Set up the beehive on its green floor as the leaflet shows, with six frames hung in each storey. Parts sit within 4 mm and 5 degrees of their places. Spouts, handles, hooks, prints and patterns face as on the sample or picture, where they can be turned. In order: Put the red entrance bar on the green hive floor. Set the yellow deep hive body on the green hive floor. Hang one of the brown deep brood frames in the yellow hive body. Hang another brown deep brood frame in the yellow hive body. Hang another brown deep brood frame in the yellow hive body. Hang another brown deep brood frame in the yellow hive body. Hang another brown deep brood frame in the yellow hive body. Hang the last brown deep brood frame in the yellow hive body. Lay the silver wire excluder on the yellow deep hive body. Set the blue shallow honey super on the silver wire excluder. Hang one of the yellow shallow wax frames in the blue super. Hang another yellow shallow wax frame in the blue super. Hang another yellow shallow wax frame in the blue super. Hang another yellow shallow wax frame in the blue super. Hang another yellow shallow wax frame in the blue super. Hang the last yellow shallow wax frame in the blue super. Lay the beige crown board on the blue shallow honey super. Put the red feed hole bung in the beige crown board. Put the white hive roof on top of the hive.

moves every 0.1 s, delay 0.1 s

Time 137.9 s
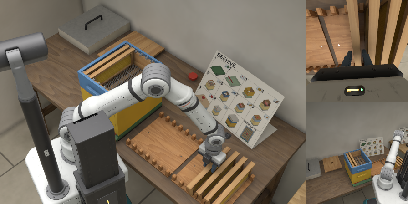C547 R563866497500600500574500433032e503737499

R499499500500501500468
hold
R500500500500500500500
hold
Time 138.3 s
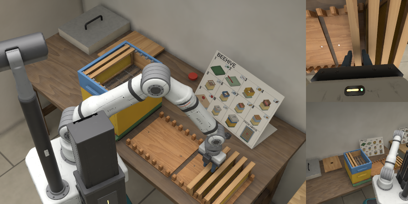C547 R563866496500600500574500432022e503737499

hold
hold
R500498500
R500488500
R500475500
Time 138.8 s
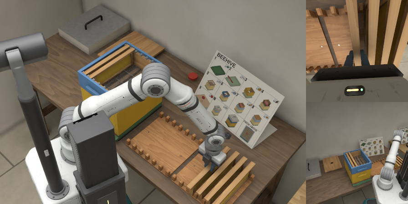C547 R563866496500600500574500432021e502736499

R499459501
R497449503
R492444509
R484446516
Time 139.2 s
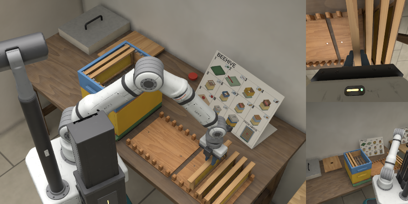C547 R562849497500600500574500432021e492725500

R475454525
R468462532
R465468537
R463471539
